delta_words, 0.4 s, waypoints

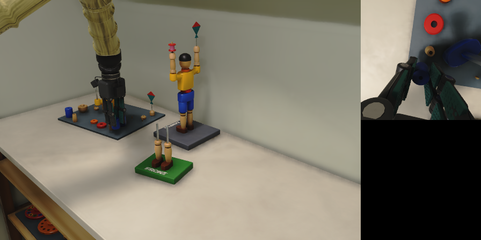R -249 533 1275, 0 100 0, 69 1 73, 26. Base. Camera 598, -1 39 92, 100 3 0

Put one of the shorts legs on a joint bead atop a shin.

R right 31 up 72 near 42 tipaway 0 close 10 B500500500
